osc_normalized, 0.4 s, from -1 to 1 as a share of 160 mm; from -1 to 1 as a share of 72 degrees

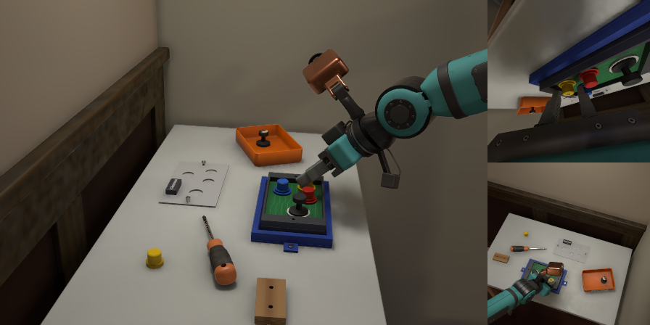R 710 -93 53, 69 -9 -72, 14 99 0, 32. Camera 498 747 470, 34 -84 -42, -92 -39 3

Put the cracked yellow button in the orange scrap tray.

[0.005, -0.001, -0.002, 0.000, 0.000, 0.000, 1.00]
